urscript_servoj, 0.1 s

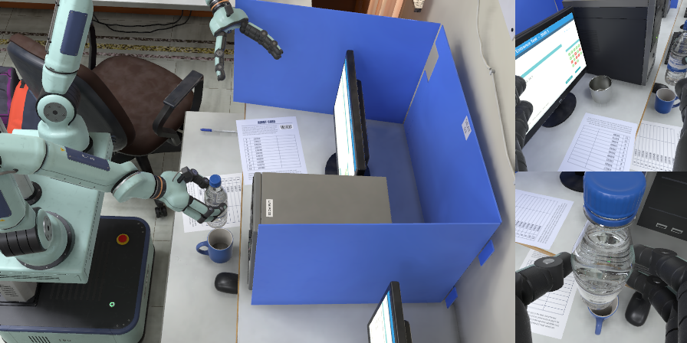R joints 79 -14 93 140 165 8 -87, 547 -99 316, 74 26 -62, 34 -94 0, 55, tips 0 -39 176, 15 39 178, -15 38 178. L joints 6 12 -17 92 33 84 -45, 632 269 471, 47 -80 -37, -88 -47 -8, 152, tips 0 92 177, 15 -91 178, -15 -91 178. Torso joints 355. Camera 621 -984 1725, 3 57 -82, 100 2 5
servoj([1.3817, -0.2519, 1.6238, 2.4380, 2.8806, 0.1476, -1.5222]) # right
rq_move(163) # right
set_thumb([0.000, -0.039, 0.176]) # right
set_index([0.015, 0.039, 0.178]) # right
set_middle([-0.015, 0.038, 0.178]) # right
servoj([0.0975, 0.2055, -0.2993, 1.6143, 0.5692, 1.4669, -0.7828]) # left
rq_move(0) # left
set_thumb([0.000, 0.092, 0.177]) # left
set_index([0.015, -0.091, 0.178]) # left
set_middle([-0.015, -0.091, 0.178]) # left
set_torso([0.355])

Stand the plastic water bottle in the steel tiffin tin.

servoj([1.4061, -0.3083, 1.6683, 2.4185, 2.8832, 0.1521, -1.4569]) # right
rq_move(188) # right
set_thumb([0.000, -0.014, 0.169]) # right
set_index([0.015, 0.019, 0.174]) # right
set_middle([-0.015, 0.018, 0.174]) # right
servoj([0.0986, 0.2053, -0.2994, 1.6144, 0.5689, 1.4692, -0.7848]) # left
